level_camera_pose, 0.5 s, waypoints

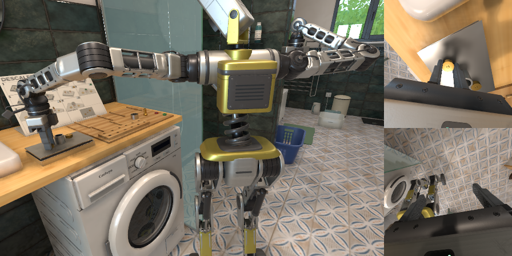R 484 127 1018, 0 100 0, 100 0 6, 110. L -534 322 670, 0 100 0, -29 0 96, 24. Base. Camera 1257, -1 37 93, 100 2 0
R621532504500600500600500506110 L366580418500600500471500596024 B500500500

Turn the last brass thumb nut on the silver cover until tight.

L366580418500600500570500572000
